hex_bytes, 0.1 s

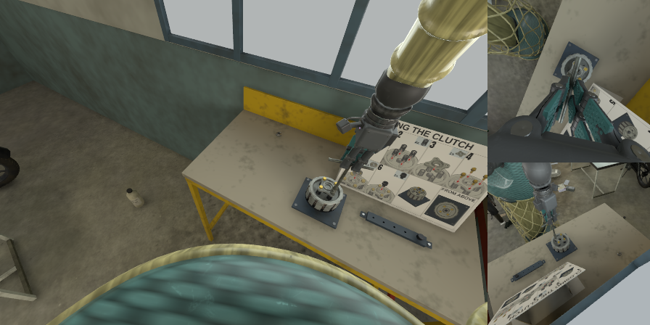R 301 446 368, -2 100 0, 34 1 94, 11. Base. Camera 728, 0 77 63, 100 0 0

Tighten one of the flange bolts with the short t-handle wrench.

8018068057FF7E8823CB8800800800
